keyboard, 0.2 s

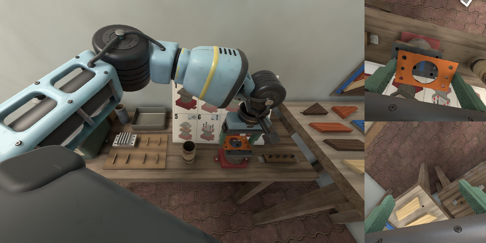R 483 241 -1, 0 100 1, -91 -1 40, 110. L 188 380 259, 0 100 0, -100 0 0, 93. Base. Head 24 47. Camera 1297, 0 73 68, 100 0 0

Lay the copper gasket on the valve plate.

L> d14 f9 s1 x5
